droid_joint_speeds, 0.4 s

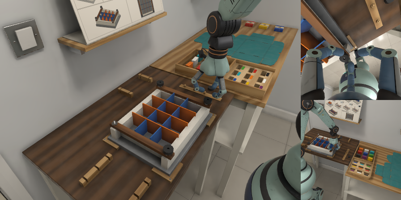R joints 32 10 129 7 34 117, 294 -195 107, 0 -1 -100, -91 -42 0, 38, tips 0 -27 133, 23 14 132, -24 14 132. Torso joints 279. Base. Camera 115 436 554, 46 -65 -61, -82 -57 -2

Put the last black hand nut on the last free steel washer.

[0.26, 0.37, -0.41, 0.02, 0.07, -1.38, 0.73, 0.000, 0.000, 0.000, 0.000, 0.000, 0.000, 0.000, 0.000, 0.000, 0.000, 0.000, 0.000, 0.000]
